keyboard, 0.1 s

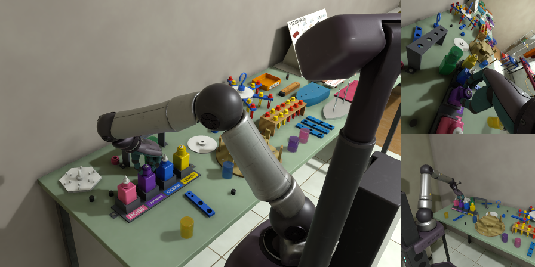R -129 770 930, 0 100 0, 76 0 65, 22, tips 15 27 124, 24 64 126, 6 65 125, -10 43 56, -22 42 51. Base. Camera 880, 3 56 83, 100 -5 0

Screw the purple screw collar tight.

> e5 x14
